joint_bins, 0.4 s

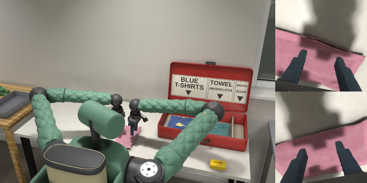R joints 105 29 -101 116 100 -75 -1, 633 38 76, -1 10 -100, -100 7 1, 50. L joints 108 47 -107 119 100 -76 -16, 666 152 75, 0 -8 -100, 100 8 0, 50. Torso joints 458. Base. Camera -813 -510 1146, 84 30 -44, 32 -95 -3

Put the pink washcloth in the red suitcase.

121 123 122 121 121 133 115 117 122 127 123 134 117 136 125 116 128 128 128 128
